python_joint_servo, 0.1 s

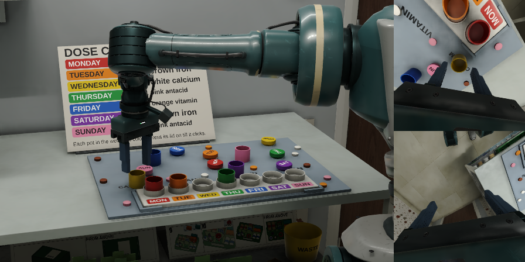R joints 95 40 -84 114 -83 96 -105, 396 -129 239, 0 0 -100, 0 100 0, 110. L joints 68 97 -92 92 -88 66 -134, 305 587 66, 0 0 -100, -79 61 0, 54. Torso joints 414. Base. Camera -1117 333 641, 94 7 -32, 8 -100 1
right.servo_j([1.652, 0.694, -1.471, 1.994, -1.451, 1.683, -1.831])
right.gripper.move(0.110)
left.servo_j([1.195, 1.694, -1.613, 1.601, -1.535, 1.151, -2.334])
left.gripper.move(0.054)
torso.move(0.414)
base.move(0.000, 0.000, 0.000)

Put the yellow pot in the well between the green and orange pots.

right.servo_j([1.652, 0.693, -1.472, 1.993, -1.451, 1.683, -1.831])
left.servo_j([1.181, 1.681, -1.627, 1.588, -1.533, 1.124, -2.335])
